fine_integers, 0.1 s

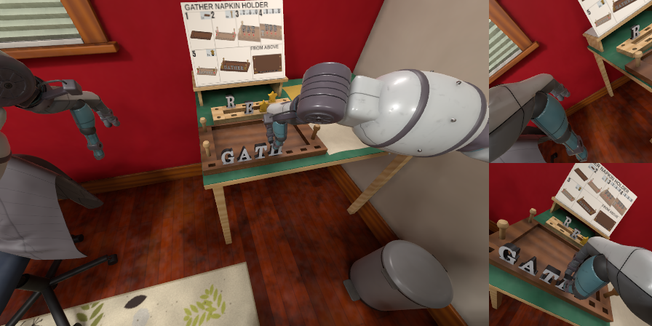R 648 -209 89, 7 -1 -100, 100 -3 7, 10, tips 22 42 153, 30 71 155, 6 72 154. L 730 279 135, 0 0 -100, -100 0 0, 119, tips 22 14 152, 30 -130 154, 6 -130 154. Base. Camera 257 -18 459, 65 -15 -75, -23 -97 0
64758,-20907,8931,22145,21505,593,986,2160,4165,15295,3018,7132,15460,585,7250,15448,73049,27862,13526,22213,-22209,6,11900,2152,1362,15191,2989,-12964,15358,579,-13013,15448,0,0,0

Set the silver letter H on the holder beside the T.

64759,-20906,8631,22144,21497,602,0,2246,4980,15110,2971,6611,15308,596,6953,15327,73049,27863,13524,22213,-22209,4,11900,2152,1362,15191,2989,-12964,15358,579,-13012,15448,10,3,0
